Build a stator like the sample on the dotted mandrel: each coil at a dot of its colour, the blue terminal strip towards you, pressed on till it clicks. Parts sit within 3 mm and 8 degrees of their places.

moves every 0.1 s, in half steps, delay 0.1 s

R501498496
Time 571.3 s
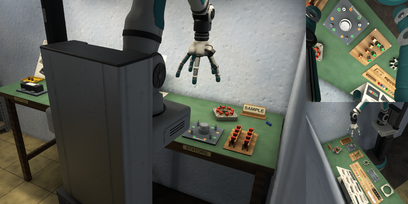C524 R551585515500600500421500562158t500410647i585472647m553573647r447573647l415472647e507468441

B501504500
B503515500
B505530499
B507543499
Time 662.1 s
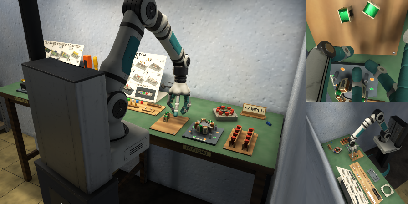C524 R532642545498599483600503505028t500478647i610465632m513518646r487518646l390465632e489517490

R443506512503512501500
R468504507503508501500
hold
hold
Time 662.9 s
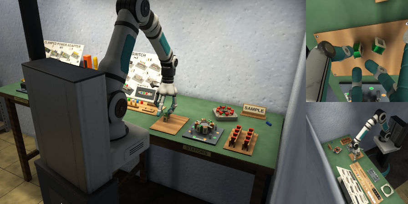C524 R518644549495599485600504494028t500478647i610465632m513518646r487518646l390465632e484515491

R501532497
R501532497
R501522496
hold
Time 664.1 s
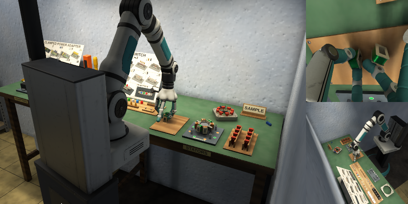C524 R518651549494599486600505494019t500483647i610465632m510514647r489515647l390465632e486518494

Rt500510494i499500501m496494495r505493495l501500501
Rt500514491i496501504m494492493r507490492l504501503
Rt500513493i494502505l506502505
Rt500510495i493502506m497497498r506489494l507502505
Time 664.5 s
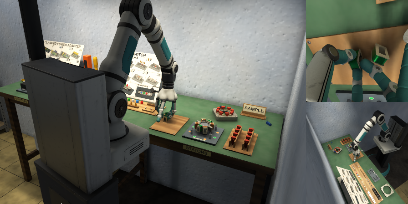C524 R518651549494599486600505494015t500485646i609465633m508510644r490515646l391465633e486518494

Rt500507497i494502505m498500500r505490495l506502505
Ri495502504l506502504
Rm497500499l506502504
R503488497500498500500r506490494l503501502
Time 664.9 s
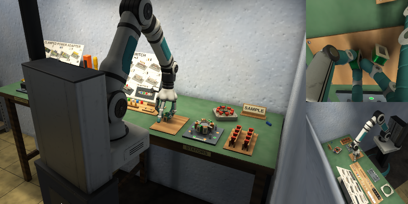C524 R518651549494599486600505494015t500485646i602467639m508510644r489516647l398467639e486518494

R506470494500494500500l504501502
R523456486498478501500
R550454472496452499500
R573460462493428498500t500508495r507489493l504501502
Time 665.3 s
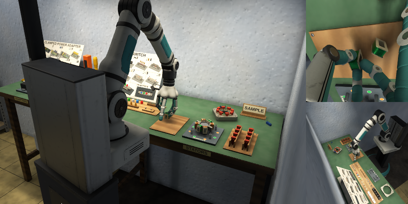C524 R520646548495599485600505502015t500485646i600468640m507510644r489516647l404469642e485516491

R588466454493414498500t500510495m496499499r507488493l504501502
R593472450492408496500t500511494r508487492
R593476450494408494500t500511494m495498498r508486491l503501501
R578492458494420494500l503501501
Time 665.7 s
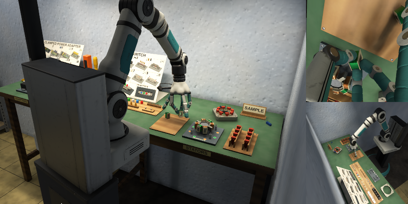C524 R538639539507598481582505558014t500486646i600468640m507510644r489516646l408470644e487514486

R556518467496442495500r509486491
R533538480499466496500
R516546490499484496500
R503538497
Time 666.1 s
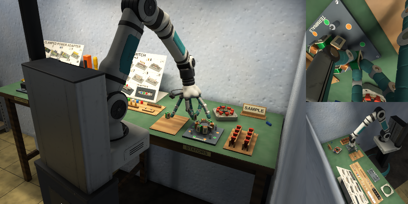C524 R551642532518597484549505587014t500486646i600468640m507510644r489516646l411471645e490514484

Rt500507496i499500500m497502500r507488493
hold
hold
R499500498i497501502
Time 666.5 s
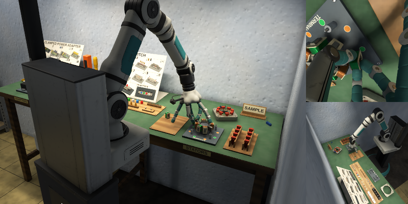C524 R552647532520597484547505588015t500485646i599468641m507511645r489515646l411471645e492516486

R501500497i495501503
R504500492503502501500
R506498487503502503500
R506496487
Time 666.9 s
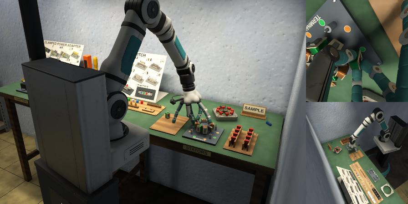C524 R552647532519597484547505588015t500485646i595469643m507511645r489515646l411471645e492516486

R507496491503500503500
R507496491503500503500i499501500m498501500r508488492
R509498488505500502500
R505498490t499507496i498501501
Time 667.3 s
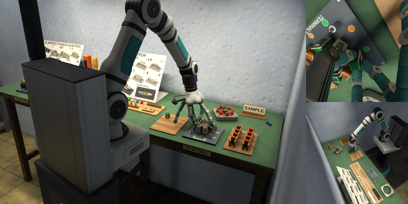C524 R554647530517598486547504588015t500485646i593470644m507512645r489515646l411471645e493515484

Rt499507496i497501501
hold
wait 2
Rt499505497i499500500m499500500r506490494
Rt500502499i500500501r502497498
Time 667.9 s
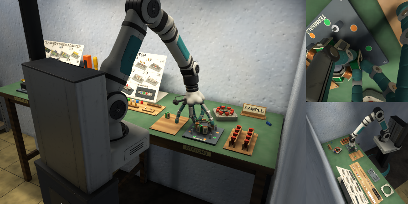C524 R554647529516598488547503588015t500485646i590471645m507512645r489515646l411471645e493515483

Rt500499500i501500500m500501500r500501500
Rm500501500
Rt500499500m501501500r500500499
Rt500498500m501501500r500500499
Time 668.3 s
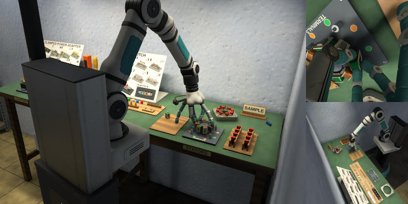C524 R554647529516598488547503588018t500484646i590471645m508512645r489517647l411471645e493515483

Rt500497500m501502500r499501500
Rt500497500m501502500r499501500
R500498500t500497500r499501500
R491496512t500497501
